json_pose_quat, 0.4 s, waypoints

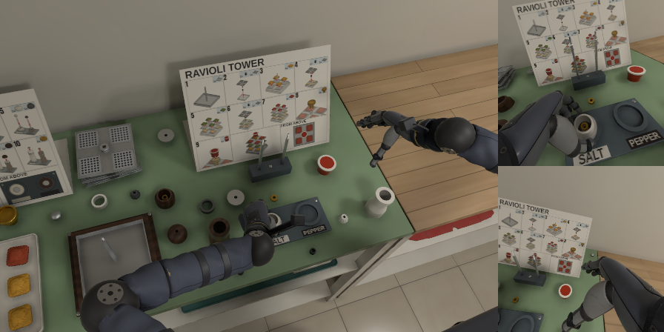R 560 -261 223, 11 41 -91, 97 -26 0, 96, tips 15 -12 123, 21 106 124, 4 106 125, -13 107 122, -28 104 102. L 512 -5 41, 3 -45 -89, -100 -4 -1, 35, tips 15 -13 124, 15 -81 126, 6 -44 68, -10 -41 60, -22 -40 54. Base. Camera 158 266 1015, 46 -24 -85, -35 -93 7
{"right": {"position": [0.560, -0.261, 0.223], "rotation": [0.130, -0.775, -0.594, -0.172], "gripper": 0.096, "thumb": [0.015, -0.012, 0.123], "index": [0.021, 0.106, 0.124], "middle": [0.004, 0.106, 0.125], "ring": [-0.013, 0.107, 0.122], "little": [-0.028, 0.104, 0.102]}, "left": {"position": [0.512, -0.005, 0.041], "rotation": [0.159, 0.701, -0.673, 0.172], "gripper": 0.035, "thumb": [0.015, -0.013, 0.124], "index": [0.015, -0.081, 0.126], "middle": [0.006, -0.044, 0.068], "ring": [-0.010, -0.041, 0.060], "little": [-0.022, -0.040, 0.054]}, "base": [0.000, 0.000, 0.000]}

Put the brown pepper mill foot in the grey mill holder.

{"left": {"position": [0.512, 0.000, 0.047], "gripper": 0.036, "thumb": [0.015, -0.012, 0.124], "middle": [0.006, -0.044, 0.073], "ring": [-0.010, -0.041, 0.063], "little": [-0.021, -0.040, 0.059]}}
